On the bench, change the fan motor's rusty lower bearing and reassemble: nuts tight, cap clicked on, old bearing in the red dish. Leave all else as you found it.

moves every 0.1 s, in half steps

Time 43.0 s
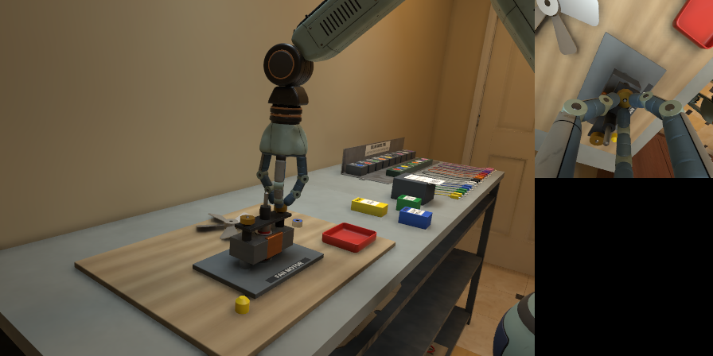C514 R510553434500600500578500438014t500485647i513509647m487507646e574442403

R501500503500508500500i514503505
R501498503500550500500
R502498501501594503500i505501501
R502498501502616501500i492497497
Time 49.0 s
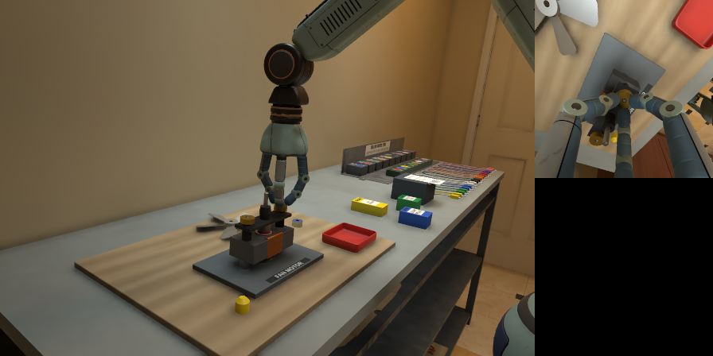C514 R510553434501600500578500437014t500485647i512510646m487508646e574442403

R499510502
Ri508497503
hold
R499508502
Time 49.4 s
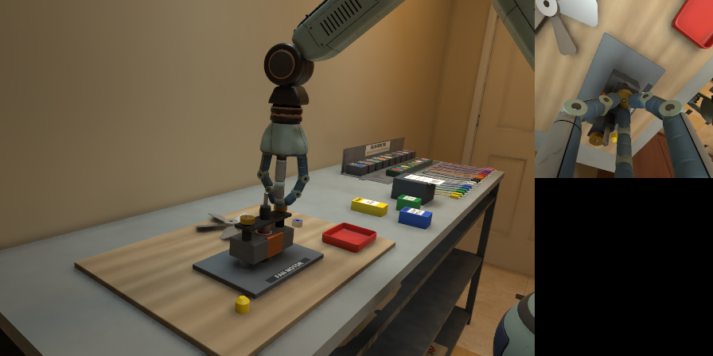C514 R510553434501600500578500437014t500485647i512508646m487508646e574442403

R499502502i508497503
R499498502499518502500
R499498502499564502500
R501498503502602501500i502500501
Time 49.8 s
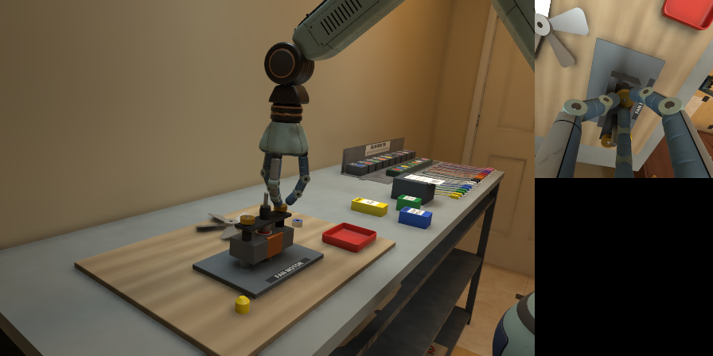C514 R510553434500600500555500417017t500485647i519505649m487508646e575442403

R500498500502616501500i496502498
R500500500500620500500i494502498
R500500500500620500500
R500500500500620500500
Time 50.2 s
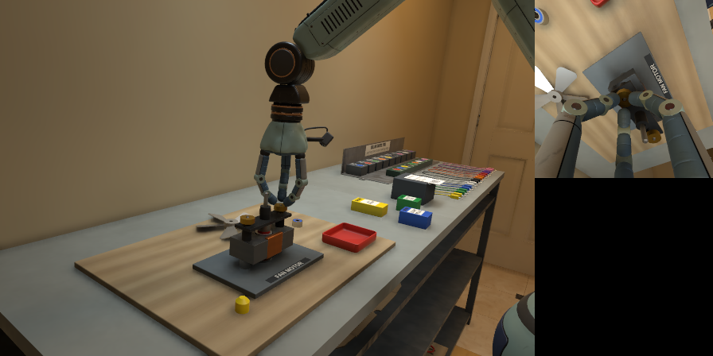C514 R510552434500600500469500405015t500485647i514508647m487508646e575441403

R500500500500622500500
R500500500500618500500
R500500500500620500500
R500500500500618500500
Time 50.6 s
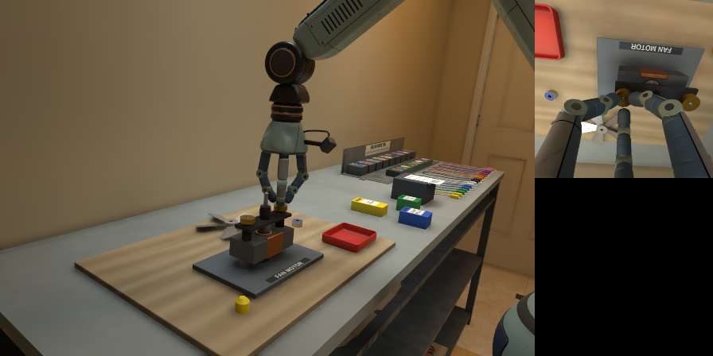C514 R510552434500600500407500464014t500485647i514508647m487508646e575441403

R500502500500618500500
R500502500500622500500
R500500500501620498500
R500500500501618498500
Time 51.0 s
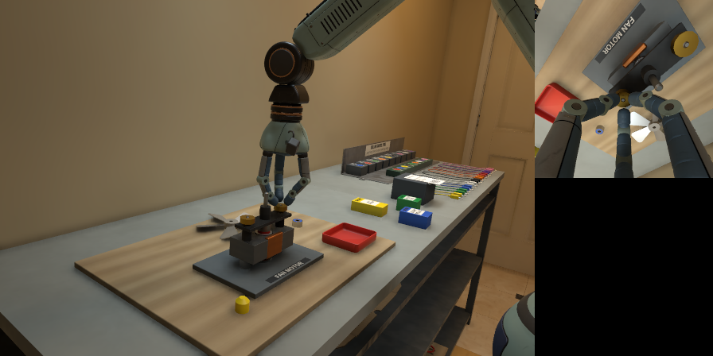C514 R510552434500600500413501550014t500485647i514508647m487508646e575441403

R500500500502618501500
R500500500502622501500
R500500500502622501500
R500502500500620500500
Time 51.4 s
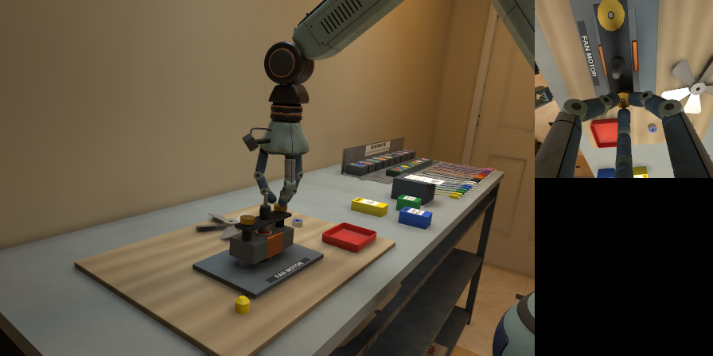C514 R510553434500600500474500597014t500485647i514508647m487508646e575441402

R500500500500622500500
R500500500502620501500
R500500500502620501500
R501500498500620500500
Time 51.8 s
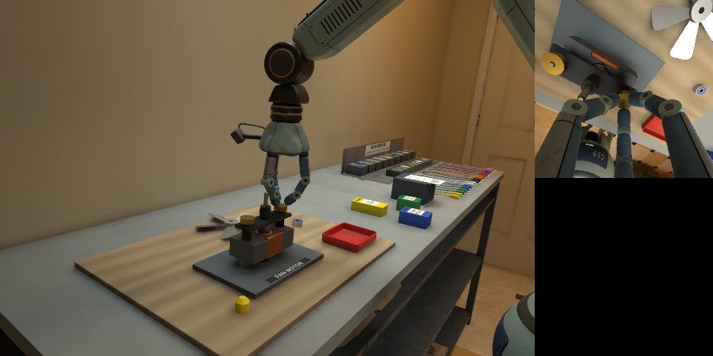C514 R510553434500600500569500573014t500485647i514508647m487508646e575441403

R500500500500618500500
R500500500502620501500
R500500500502620501500
R500502500500600500500
